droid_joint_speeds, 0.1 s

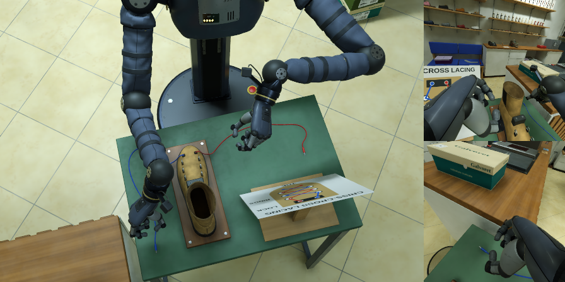R joints 41 12 -15 77 -9 -90 91, 700 -284 86, 39 22 -89, 26 -96 -12, 11, tips 17 28 107, 17 65 108, 6 44 74, -10 40 66, -21 39 60. L joints 68 38 -69 126 27 -65 108, 524 -15 266, 24 -69 -68, -97 -13 -20, 10, tips 17 -28 107, 18 -63 108, 6 -44 74, -10 -40 66, -22 -39 60. Torso joints 703. Base. Camera 1085 -153 1589, -40 5 -92, 14 99 -1

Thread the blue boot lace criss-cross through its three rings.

[-0.05, -0.02, -0.01, -0.10, -0.03, 0.12, 0.04, 0.91, -0.001, -0.004, -0.010, 0.006, -0.018, -0.015, 0.001, 0.001, -0.013, 0.000, 0.000, 0.000, 0.005, -0.002, -0.011, -0.49, 0.03, -0.16, 0.00, -0.64, 0.34, -0.02, 0.92, -0.005, 0.003, -0.009, 0.003, 0.036, -0.012, 0.000, 0.000, 0.000, 0.000, 0.001, -0.010, 0.000, 0.000, 0.000, -0.001, 0.000, 0.000, 0.00]
